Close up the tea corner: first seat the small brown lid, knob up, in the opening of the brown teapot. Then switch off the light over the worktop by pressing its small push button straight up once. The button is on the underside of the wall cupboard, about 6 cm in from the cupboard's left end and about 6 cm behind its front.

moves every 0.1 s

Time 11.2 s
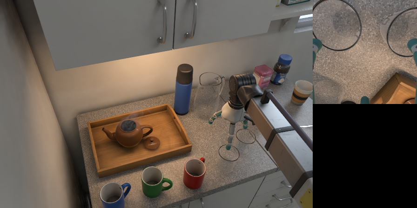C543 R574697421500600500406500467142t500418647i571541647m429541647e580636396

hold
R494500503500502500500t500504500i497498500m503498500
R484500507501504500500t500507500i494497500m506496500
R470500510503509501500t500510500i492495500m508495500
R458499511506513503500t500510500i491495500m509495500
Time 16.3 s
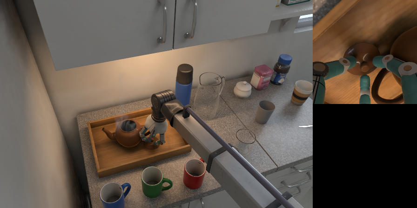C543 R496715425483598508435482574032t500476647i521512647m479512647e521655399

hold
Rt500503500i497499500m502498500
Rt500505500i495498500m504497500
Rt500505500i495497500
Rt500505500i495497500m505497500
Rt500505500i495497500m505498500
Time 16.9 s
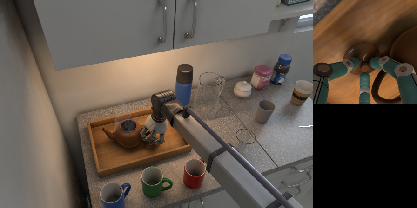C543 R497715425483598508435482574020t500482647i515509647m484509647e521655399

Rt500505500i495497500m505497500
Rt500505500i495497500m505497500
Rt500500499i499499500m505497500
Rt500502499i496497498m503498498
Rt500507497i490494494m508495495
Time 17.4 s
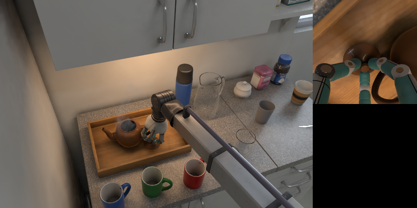C543 R497715425483598508435482574014t500484647i513507648m488507647e521655399

Rt500509496i488493493m509495494
Ri489494494
R500500499m509495495
R501500496
R501500492t500507497
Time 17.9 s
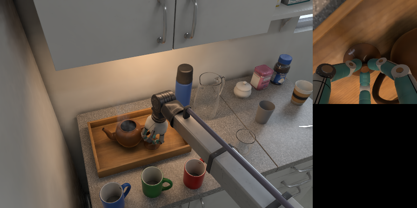C543 R497715424483598508435482574012t500486646i512507647m488507646e521655398

R501500490
R500500491
R500500495
hold
hold
R500499500
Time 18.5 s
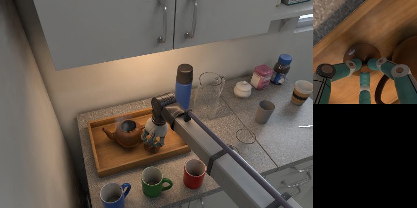C543 R497715421483598508435482574012t500486646i512507647m488507646e521655395

R501494500e501494500
R501486500e501487500
R500478500e501480500
R500473500e502477499
R500470500e503476499
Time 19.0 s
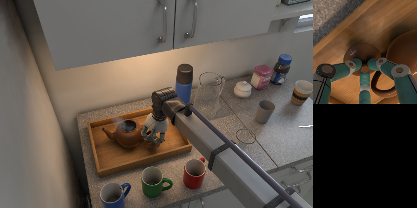C543 R497709421482598508435482574012t500485646i512507647m488507646e522647395

R500470500e502477499
R500470500e502477499
R500471500e501477500
R500471500e501477500
R500471500e501477500
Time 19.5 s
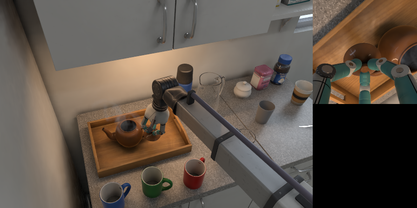C543 R497695421482598509435481574012t500485646i512507647m488507646e522635394

R500474500e500477501
R500481500e499481501
R500490500
hold
hold
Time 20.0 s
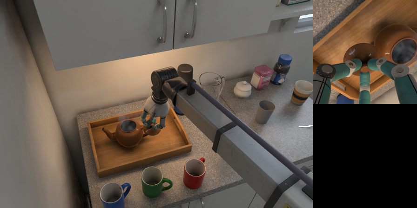C543 R497687421483598508435482574012t500485646i512507647m488507646e521627395

R491501503
R479500507
R465500512499500499500
R458500515499499498500
R459501515
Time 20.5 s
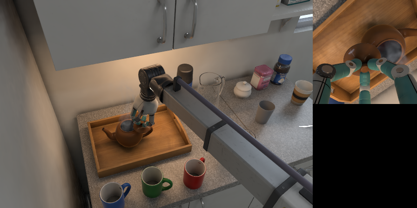C543 R484688425484598507434484574012t500485646i512507647m488507646e509627400

R465500512500500499500
R474500509
R482500507
R490500503500500500500
hold
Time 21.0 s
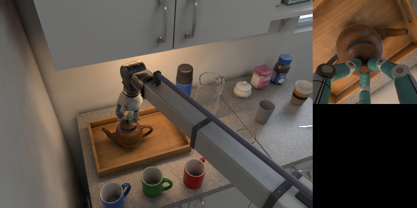C543 R472688430485599507434485574012t500485646i512507647m488507646e497627405

hold
hold
hold
Ri490493495
R500501500
R500502500
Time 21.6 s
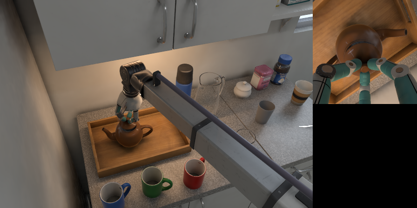C543 R472688429485599507434485574012t500485646i512507647m488507646e497627405

R500503500
R500503500
R500504500
R500505500
R500505500
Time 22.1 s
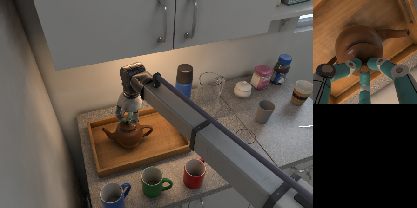C543 R472690429485599507434485574012t500485646i512506647m488507646e497629405

R501504500
R501504500
R500504500
R500503500
R500502500
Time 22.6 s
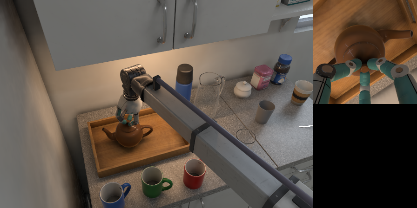C543 R472692429485599507434485574012t500485646i512506647m488507646e497631405

R500500500i489494494m509494495
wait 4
Rt500506497i491495495m507495496
Rt500502499i497498498m503498498
Rt500499500i501500500m499500500
hold
Rt500499500i501500500m499500500
Rt500499500i501500500m499500500
Rt500497500i502501500m498501500
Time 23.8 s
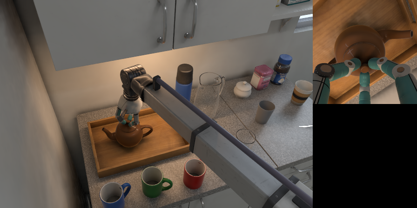C543 R472692429485599507434485574015t500484647i514507647m487507647e497631405

Rt500493500i506504500m494504500
Rt500492500i507505500m493504500
Rt500495500
Rm497502500
hold
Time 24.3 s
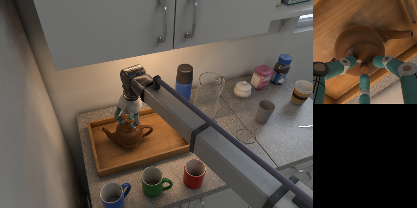C543 R472692429485599507434485574031t500476647i520512647m480511647e497631405

hold
R500498500503500502500
R501497499507501505500
R502493498511501508500
R502490497515501510500
